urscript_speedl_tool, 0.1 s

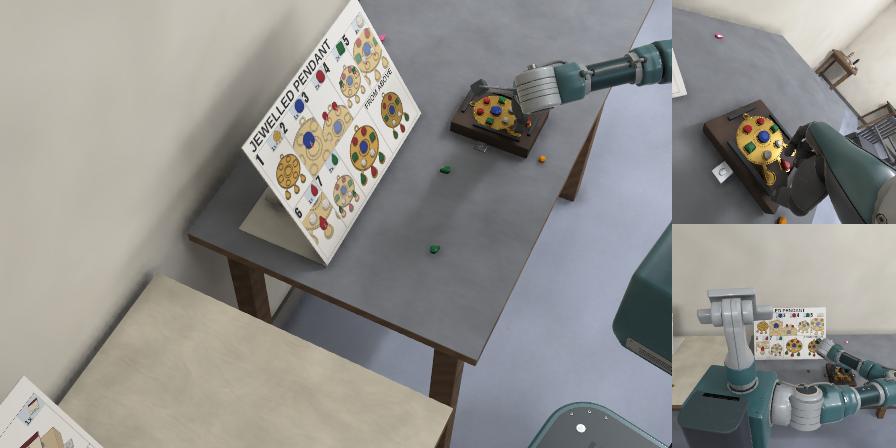R 319 1415 1253, 0 100 0, 16 0 99, 11, tips 17 29 106, 18 67 107, 6 43 72, -10 40 63, -21 39 58. Base. Camera 1471, -3 81 58, 100 3 0

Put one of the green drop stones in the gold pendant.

speedl(in_tool([0.130, -0.080, -0.006, 0.01, -0.01, -0.75]), a=5)
rq_move(215)
set_thumb([0.004, -0.001, -0.016])
set_index([0.000, 0.000, 0.000])
set_middle([0.000, 0.000, 0.000])
set_ring([0.000, 0.000, 0.000])
set_little([0.000, 0.000, 0.000])
set_base([0.000, 0.000, 0.00])
